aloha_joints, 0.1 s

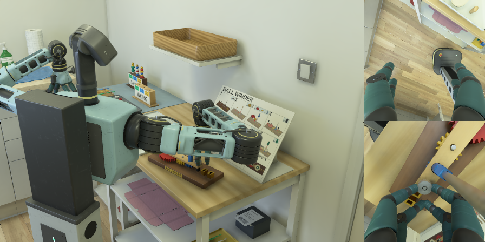R joints 72 68 -75 124 -97 92 -144, 394 -248 870, 1 -1 -100, 94 34 0, 20, tips 18 -17 130, 19 19 130, -19 5 129, -19 -4 130. L joints 80 96 -48 128 -68 114 -54, 302 370 1046, 0 0 -100, 0 -100 0, 112, tips 19 66 131, 19 -66 131, -19 -66 131, -19 66 131. Torso joints 626. Base. Camera -819 -806 1620, 81 43 -40, 47 -88 0
[1.392, 1.683, -0.841, 2.229, -1.194, 1.986, -0.938, 1.00, 0.019, 0.066, 0.131, 0.019, -0.066, 0.131, -0.019, -0.066, 0.131, -0.019, 0.066, 0.131, 1.265, 1.190, -1.317, 2.170, -1.693, 1.609, -2.521, 0.18, 0.018, -0.017, 0.130, 0.019, 0.019, 0.130, -0.019, 0.005, 0.129, -0.019, -0.004, 0.130, 0.626, 0.000, 0.000, 0.000]

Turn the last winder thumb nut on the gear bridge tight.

[1.392, 1.683, -0.841, 2.228, -1.195, 1.986, -0.938, 1.00, 0.019, 0.066, 0.131, 0.019, -0.066, 0.131, -0.019, -0.066, 0.131, -0.019, 0.066, 0.131, 1.248, 1.206, -1.300, 2.196, -1.691, 1.617, -2.110, 0.05, 0.018, 0.014, 0.110, 0.019, -0.027, 0.096, -0.019, -0.036, 0.090, -0.019, 0.036, 0.090, 0.627, 0.000, 0.000, 0.000]
